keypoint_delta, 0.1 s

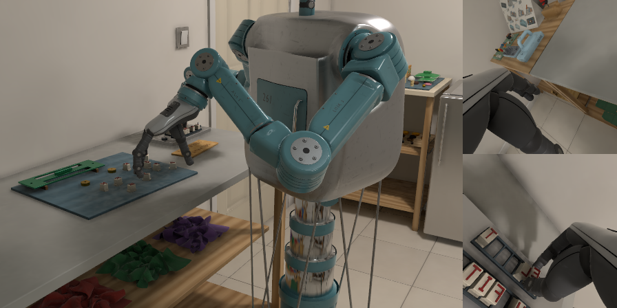R -196 515 1986, 16 99 5, -85 11 52, 7, tips 15 31 124, 16 59 125, 7 45 62. L -140 359 1043, 0 100 0, 84 0 54, 96, tips 15 12 123, 21 -106 124, 4 -106 125. Base. Camera 1406, 0 31 95, 100 0 0

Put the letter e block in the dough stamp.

R515502504471505497482500490t502513496i502488496m500500500 L500500500 B500500500
